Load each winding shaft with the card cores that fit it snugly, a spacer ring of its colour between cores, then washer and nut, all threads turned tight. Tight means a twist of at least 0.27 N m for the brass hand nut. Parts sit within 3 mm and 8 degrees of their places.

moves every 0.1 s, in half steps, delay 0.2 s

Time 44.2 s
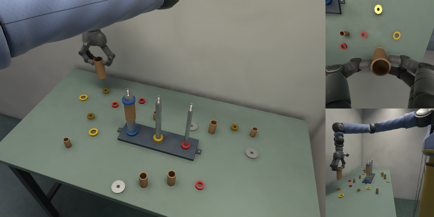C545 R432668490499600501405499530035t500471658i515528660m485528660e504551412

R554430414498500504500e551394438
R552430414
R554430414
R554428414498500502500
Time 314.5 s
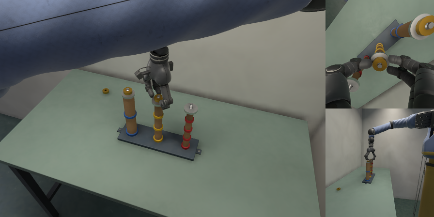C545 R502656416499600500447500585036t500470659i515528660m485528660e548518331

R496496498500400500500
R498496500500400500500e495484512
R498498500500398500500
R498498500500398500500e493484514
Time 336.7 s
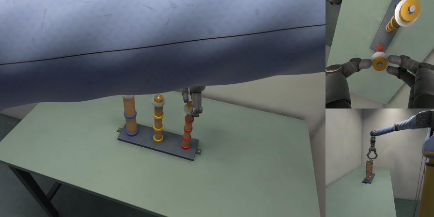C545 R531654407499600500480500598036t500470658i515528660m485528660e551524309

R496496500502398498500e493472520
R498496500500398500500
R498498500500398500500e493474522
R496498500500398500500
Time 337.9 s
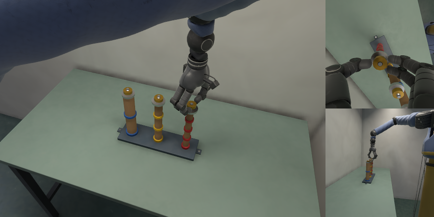C545 R531654407500600500432500427036t500470659i515528660m485528660e546503319

R496496500502400500500e487474527
R496496500500400500500
R496498500500398498500e486476535
R498498500500398498500
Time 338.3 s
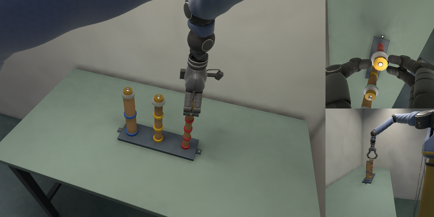C545 R531654407499600500498500400036t500470659i515528660m485528660e543496323

R498496500500396500500e483476533
R498496500500414500500
R498498500500454500500
R498498498500486500500
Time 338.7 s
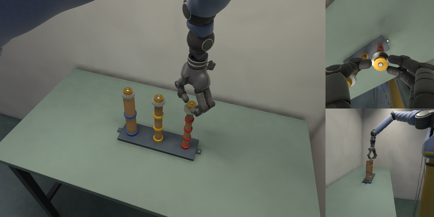C545 R531654407500600500565500424036t500470659i515528660m485528660e539489329

hold
hold
hold
R496496500
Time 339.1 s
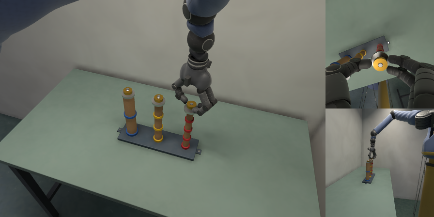C545 R531654407500600500574500433036t500470659i515528660m485528660e538487331

R494498502
hold
hold
hold
R498498498500502500500t500506500i500495500m500495500
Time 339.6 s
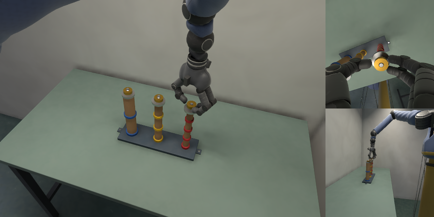C545 R530655407500600500574500433036t500470659i515528660m485528660e538487331

R500500496500504500500
R500500496500506500500m500495500
R498498498500510500500t500499500i500495500m500495500
R498498498500516500500t500498500i500499500m500499500
R498498500500526500500t500501498i500498499m500498498e510520500
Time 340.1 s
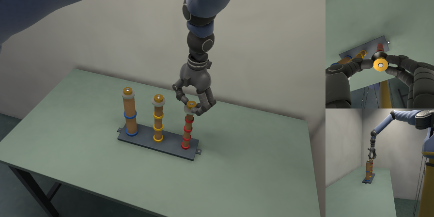C545 R531655407499600500572500431028t500474659i515524660m485524660e538487331

R498498500500554500500t500505497i500497498m500496497
R496498500500584500500t500507497i500496498m500494497e517536487
R496498498500600500500
R496498498500602500500t500507498i500495499m500493498e519542483
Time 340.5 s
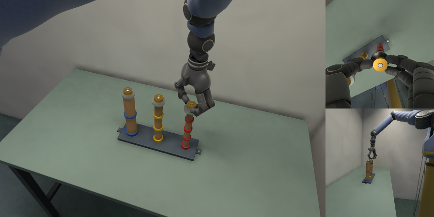C545 R531655407499600500555500417027t500474658i515523660m485523660e539489329

R496496498500602500500
R496496498500602500500m500494498e517544487
R496498498498602500500
R494498498498602500500e516544489
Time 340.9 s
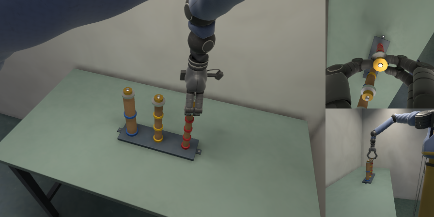C545 R531655407499600500486500401025t500474658i515522659m485522660e543496323

R494498498500602498500
R494498500500602498500e514544489
R494498500500602500500
R494498500500600500500e514544489
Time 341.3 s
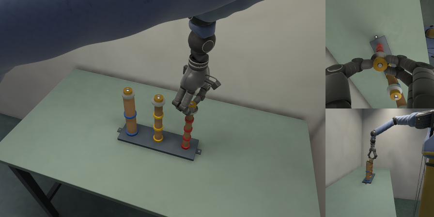C545 R531655407499600500424500435025t500474658i515521660m485522660e546503318

R494498500500600500500
R494498500498602500500e512544495
R494498500498602500500
R494498500500602500500e508542498
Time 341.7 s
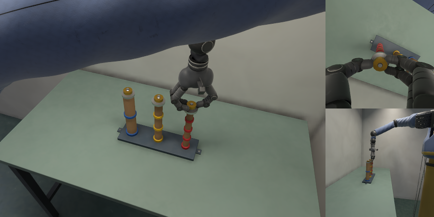C545 R531655407500600500400500503025t500474658i515521660m485522660e548511314

R494498500500602500500
R494498502500602500500e508544496
R494498502500602500500
R496500502500602500500e506542500
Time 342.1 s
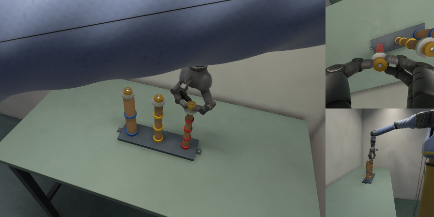C545 R531655406499600500428500569025t500474658i515521660m485522660e550518311

R496500502500602500500
R496498500500602500500e504538500
R496498502500602500500e504540500
R496500500498602500500
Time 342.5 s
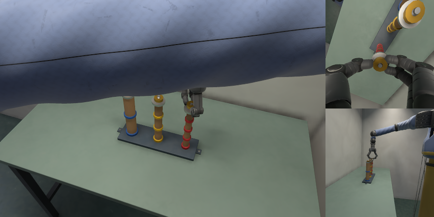C545 R531655406499600500492500600025t500474658i515521660m485522660e551525308

R496500500500602498500e504538500
R498500500500602498500
R498498500500576500500
R498498500498536500500e502518506
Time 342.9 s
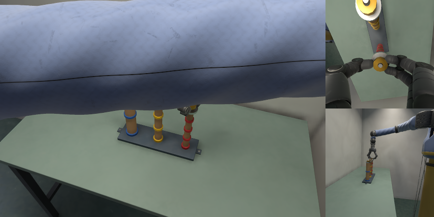C545 R531655407499600500561500579025t500475658i515521660m485522660e552532306

hold
hold
Rt500506498i500496498
R498498502500498500500t500503499i500498499m500497499e500488510
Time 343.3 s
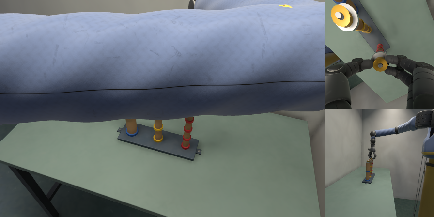C545 R530655407499600500584501554025t500475658i515521660m485522660e552536305

R498496502500496500500t500499500i500500501m500500501e499476516
R498496502500494498500t500498500i500502500m500502500e497470522
R496498502500490498500t500498500i500503500m500503500e497468520
R496498500500482500500t500497500i500504500m500505500e495456522
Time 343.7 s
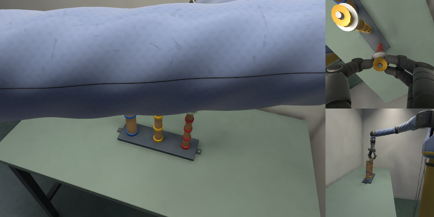C545 R531655407499600499584501555026t500473658i515522660m485522660e552533306

R498496500500470500500t500497500i500504500m500504500e491442528
R498496500502442500500
R496496500502414500500t500499500i500503500
R496496500500400500500t500501500m500501500
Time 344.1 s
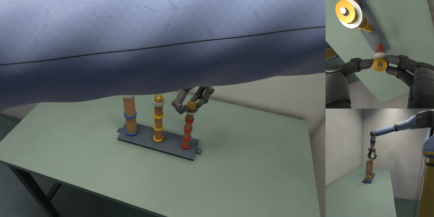C545 R531655407500600499576501565033t500470658i515525660m485526660e551523310

R496496500500398500500e493472524
R496498502500398500500
R498498500500398500500e493474522
R496498500500398500500
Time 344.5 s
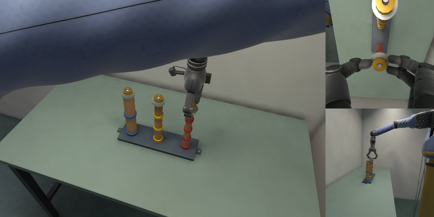C545 R531655407500600500519500598036t500470658i515528660m485528660e549514313

R496496500500398500500e491472524
R498496500500398500500
R498496502500398500500e489474528
R498496502500398500500
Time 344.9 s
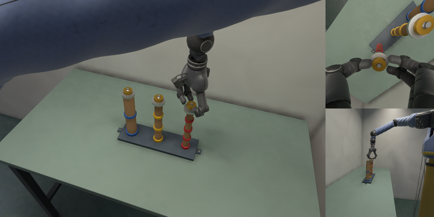C545 R530655407500600500449500586036t500470658i515528660m485528660e547507317

R496498500500398500500
R496498498500398500500e487472531
R496498500500398500500
R498496500500398500500e487476531
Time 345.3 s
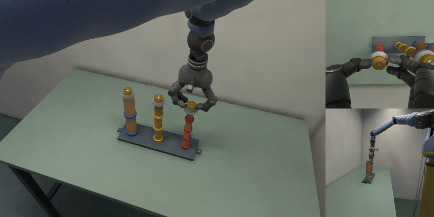C545 R531655407500600500404500529036t500470658i515528660m485528660e544500321

R498496500500398498500
R496498500502398500500
R496498500500398500500e484474535
R498496500500398500500
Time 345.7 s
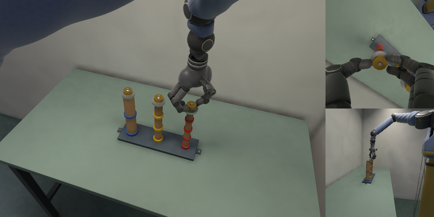C545 R531655407500600499409499458035t500470658i515528660m485528660e541493326

R498496500500398500500e484480535
R498496498500398500500
R498498500502398500500e482478535
R498496500502398500500e482480535
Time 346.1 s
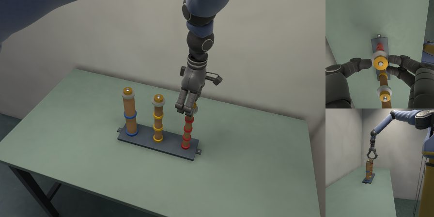C545 R530655407500600499461499408035t500470658i515528660m485528660e537486332

R498496500500398500500
R498496500500400498500e482484537
R498498500500430500500
hold
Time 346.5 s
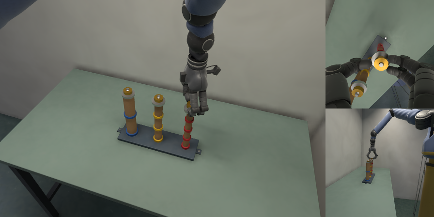C545 R531655407499600499533500406035t500470658i515528660m485528660e533480339

R498498498
hold
Rt500503500i500497500m500497500
R498498496t500505500i500495500m500495500
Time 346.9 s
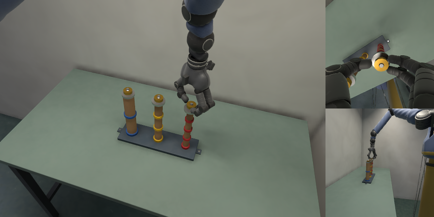C545 R531655407499600499560500420035t500470658i515528660m485528660e531478341

R500500494500502500500t500505500i500495500m500495500
R500500494500506500500i500495500m500495500
R498498496500510500500t500498500i500495500m500495500
R498498498500514500500t500499500i500499500m500499500
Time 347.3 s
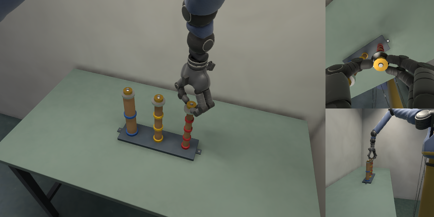C545 R531655407499600499560500420028t500474658i515524660m485524660e531478341

R498498498500522500500t500502498i500498498m500498498
R498498500500548500500t500506497i500497498m500496497
R498498498500580500500t500507497i500496498m500495497e521532483
R498498498500598500500t500508497i500495498m500494498
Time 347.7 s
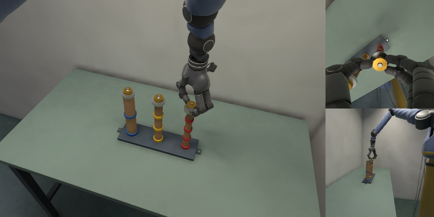C545 R531655406499600499551500414027t500473658i515522660m485522661e532479340

R498496498500602498500t500507498
R498496498500602498500t500507498e523538479
R496498498500604500500
R498498496500604500500
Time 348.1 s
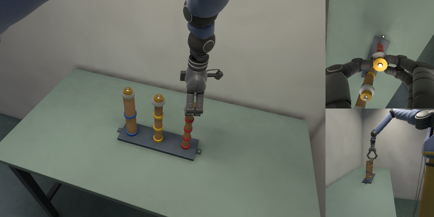C545 R531655407499600500490500400025t500474658i515521659m485522660e535484334

R498498496500602500500e521540481
R496498498500602500500
R496498498500602500500e519544483
R496498498498604500500
